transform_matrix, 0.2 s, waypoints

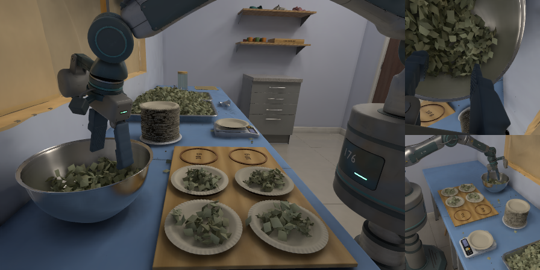R 827 30 133, 27 -19 -94, 77 -54 33, 80. Base. Camera 617 531 342, -6 -94 -33, -100 5 3
matrix: 0.571 0.774 0.273 0.827 0.821 -0.539 -0.189 0.030 0.001 0.332 -0.943 0.133; gripper: 0.080
base: 0.000 0.000 0.000

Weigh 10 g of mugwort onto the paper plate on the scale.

matrix: 0.699 0.676 0.232 0.830 0.715 -0.657 -0.238 0.019 -0.009 0.332 -0.943 0.121; gripper: 0.088
